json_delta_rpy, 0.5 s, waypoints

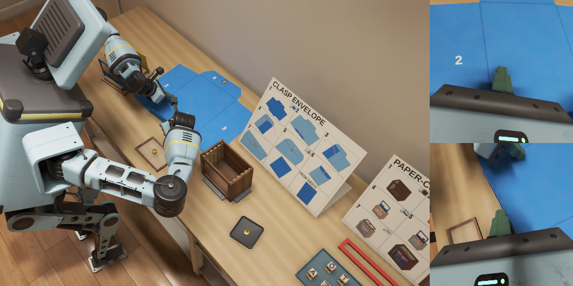R 471 -127 47, 4 64 -77, 100 -5 0, 0. L 556 31 16, 66 -5 -75, -9 -100 -1, 0. Base. Camera 115 -1036 1234, 31 50 -81, 85 -53 -1

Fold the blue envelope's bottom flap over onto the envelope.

{"right": {"position": {"x": 19.8, "y": 6.0, "z": -21.2}, "rotation": {"roll": -3.1, "pitch": -3.3, "yaw": -7.2}}, "left": {"position": {"x": -0.2, "y": 0.3, "z": -8.8}, "rotation": {"roll": 0.1, "pitch": 1.0, "yaw": -0.2}}}
